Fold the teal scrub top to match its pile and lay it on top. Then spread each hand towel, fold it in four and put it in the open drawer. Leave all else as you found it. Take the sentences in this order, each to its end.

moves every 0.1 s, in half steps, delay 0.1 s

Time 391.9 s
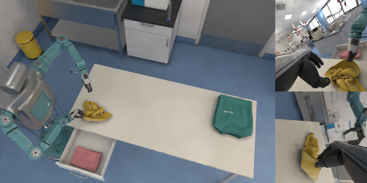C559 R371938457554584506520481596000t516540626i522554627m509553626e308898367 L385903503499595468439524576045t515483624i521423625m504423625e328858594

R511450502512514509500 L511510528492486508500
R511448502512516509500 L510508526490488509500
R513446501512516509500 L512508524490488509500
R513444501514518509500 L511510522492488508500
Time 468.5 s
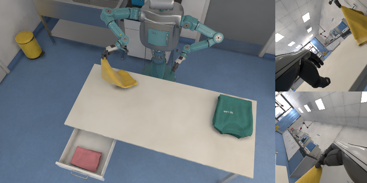C559 R421866553446571455437430466000t501557619i519531617m511559628e423829641 L572929570470582451543557570045t515483624i521423625m504423625e666882624

R498488492491492488500
R500486492491490486500
R498484490488490482500
R498484490487490480500
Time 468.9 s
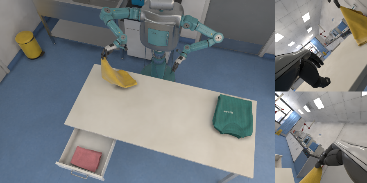C559 R421863552455573448433434466000t501557619i519531617m511559628e421829644 L572929570470582451543557570045t515483624i521423625m504423625e666882624

R497484488487488480500
R497484488487488480500
R498486490488490482500e488504521
R498486492488490484500e490504519
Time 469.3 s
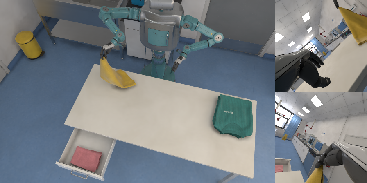C559 R421860548471573438426442467000t501557619i519531617m511559628e417831650 L572929570470582451543557570045t515483624i521423625m504423625e666882624

R498488492489492486500e491504516
R499492494491494490500
R499496496497496495500
hold
